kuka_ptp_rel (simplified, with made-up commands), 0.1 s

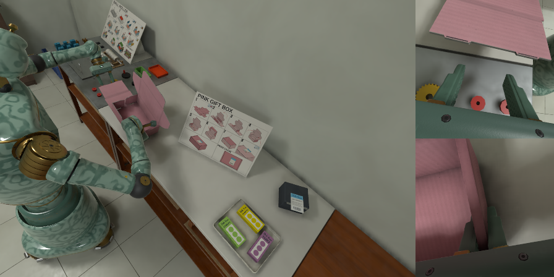R joints 62 40 -68 116 69 -89 102, 514 -112 32, 42 25 -87, -4 -96 -29, 9. L joints 57 50 -38 78 136 -109 -42, 542 295 81, -3 -66 -75, -100 4 0, 55. Torso joints 247. Base. Camera 122 -791 981, 53 37 -76, 71 -68 17

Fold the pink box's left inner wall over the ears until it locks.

R: PTP_REL {A1 1.38, A2 -1.49, A3 -1.26, A4 -0.54, A5 1.10, A6 -3.78, A7 1.57}
R: GRIP(0.0)
L: PTP_REL {A1 0.20, A2 -0.70, A3 -0.37, A4 2.17, A5 -0.59, A6 1.30, A7 1.96}
